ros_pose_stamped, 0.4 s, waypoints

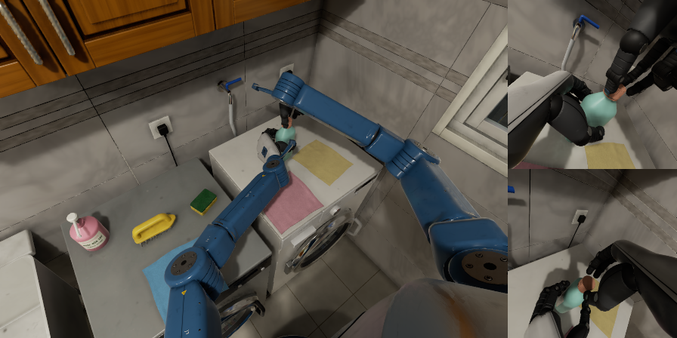R 803 -498 227, 9 -3 -100, 41 -91 6, 42, tips 16 35 176, 34 97 177, 8 100 178, -14 60 81, -31 58 74. L 803 -488 120, 21 -87 -44, -97 -23 -1, 68, tips 20 -22 176, 30 -111 178, 6 -112 178, -18 -112 173, -39 -109 155. Camera 210 100 949, 51 -36 -78, -59 -81 0
right_pose: {position: {x: 0.8035, y: -0.4982, z: 0.2269}, orientation: {x: 0.976, y: 0.211, z: 0.042, w: 0.022}}
right_gripper: {position: 0.0424}
right_thumb: {thumb_x: 0.0163, thumb_y: 0.0349, thumb_z: 0.1759}
right_index: {index_x: 0.0341, index_y: 0.0969, index_z: 0.1774}
right_middle: {middle_x: 0.0081, middle_y: 0.1002, middle_z: 0.1782}
right_ring: {ring_x: -0.0139, ring_y: 0.0599, ring_z: 0.0812}
right_little: {little_x: -0.0308, little_y: 0.0579, little_z: 0.0736}
left_pose: {position: {x: 0.8026, y: -0.4884, z: 0.1204}, orientation: {x: 0.665, y: -0.527, z: 0.419, w: 0.324}}
left_gripper: {position: 0.0679}
left_thumb: {thumb_x: 0.0196, thumb_y: -0.0223, thumb_z: 0.1760}
left_index: {index_x: 0.0301, index_y: -0.1111, index_z: 0.1780}
left_middle: {middle_x: 0.0065, middle_y: -0.1118, middle_z: 0.1784}
left_ring: {ring_x: -0.0177, ring_y: -0.1117, ring_z: 0.1728}
left_little: {little_x: -0.0391, little_y: -0.1092, little_z: 0.1549}

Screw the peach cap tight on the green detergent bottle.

right_pose: {position: {x: 0.7725, y: -0.4876, z: 0.2828}, orientation: {x: 0.967, y: 0.209, z: 0.126, w: 0.069}}
right_gripper: {position: 0.0744}
right_thumb: {thumb_x: 0.0209, thumb_y: 0.0186, thumb_z: 0.1766}
right_index: {index_x: 0.0338, index_y: 0.1144, index_z: 0.1781}
right_middle: {middle_x: 0.0093, middle_y: 0.1158, middle_z: 0.1780}
right_ring: {ring_x: -0.0138, ring_y: 0.0576, ring_z: 0.0898}
right_little: {little_x: -0.0299, little_y: 0.0559, little_z: 0.0817}
left_pose: {position: {x: 0.7890, y: -0.4353, z: 0.1521}, orientation: {x: 0.664, y: -0.527, z: 0.419, w: 0.325}}
left_gripper: {position: 0.0978}
left_thumb: {thumb_x: 0.0211, thumb_y: -0.0060, thumb_z: 0.1766}
left_index: {index_x: 0.0302, index_y: -0.1266, index_z: 0.1782}
left_middle: {middle_x: 0.0055, middle_y: -0.1271, middle_z: 0.1780}
left_ring: {ring_x: -0.0177, ring_y: -0.1283, ring_z: 0.1729}
left_little: {little_x: -0.0389, little_y: -0.1288, little_z: 0.1545}
